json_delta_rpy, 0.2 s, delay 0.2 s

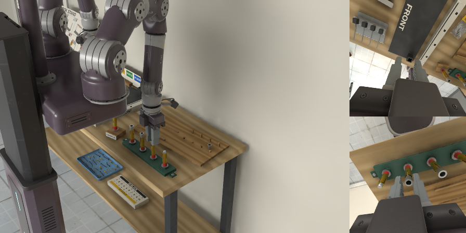R 293 -67 851, -1 0 -100, 2 100 0, 24. L 320 421 982, 0 0 -100, 34 -94 0, 27. Base. Camera -435 -1180 1749, 51 69 -52, 80 -60 0

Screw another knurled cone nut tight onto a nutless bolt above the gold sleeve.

{"right": {"grip": 0.00}}
